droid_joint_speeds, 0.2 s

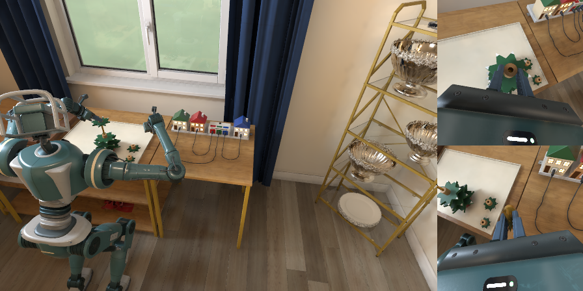R joints 48 77 -23 121 -90 75 -173, 456 -302 229, 57 35 -75, 53 -85 1, 12. L joints 95 36 -72 118 70 -79 51, 476 34 250, 57 -37 -73, -54 -84 0, 27. Torso joints 252. Base. Camera -747 -815 1147, 77 8 -63, 14 -99 4

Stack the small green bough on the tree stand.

[0.00, 0.00, 0.00, 0.00, 0.00, 0.00, 0.00, 1.00, -0.04, 0.01, -0.02, 0.02, -0.05, 0.02, 0.01, 0.84, 0.000, 0.000, 0.000, 0.00]
